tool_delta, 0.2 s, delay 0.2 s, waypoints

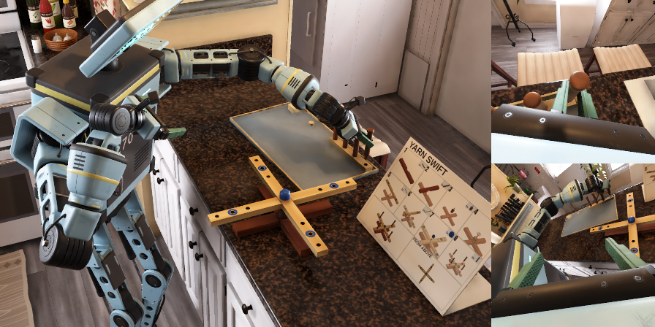R -199 798 1339, 51 40 76, 66 38 -65, 110. L 420 1089 1667, 75 66 3, 2 3 -100, 17. Base. Camera 1209, 0 58 82, 100 -1 0

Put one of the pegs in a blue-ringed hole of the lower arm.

R500500499500500500500 L498542451478501520484 B500500500
